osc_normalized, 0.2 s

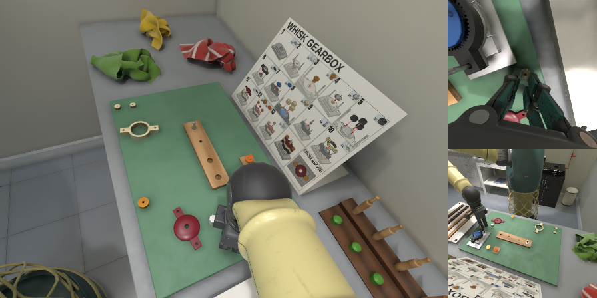R 651 -325 855, 0 0 -100, -85 -52 0, 15. Base. Camera 498 -362 1361, 49 35 -80, 70 -71 12

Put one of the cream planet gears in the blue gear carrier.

[0.002, 0.002, 0.131, 0.000, 0.000, 0.000, 0.84, 0.000, 0.000, 0.000]
